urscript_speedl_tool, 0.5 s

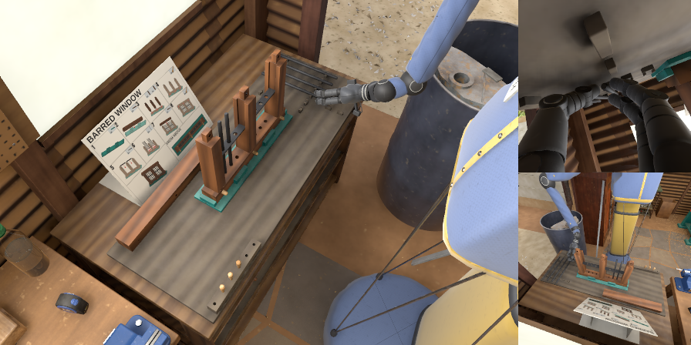R 246 1195 1156, -72 54 44, -67 -38 -63, 14, tips 0 -19 177, 15 18 178, -15 17 178. Base. Camera 1239, 0 83 56, 100 0 0

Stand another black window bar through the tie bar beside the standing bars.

speedl(in_tool([0.000, 0.001, 0.002, 0.00, 0.00, 0.00]), a=5)
rq_move(245)
set_thumb([0.000, 0.010, 0.000])
set_index([0.000, -0.010, 0.001])
set_middle([0.000, -0.008, 0.000])
set_base([0.000, 0.000, 0.000])
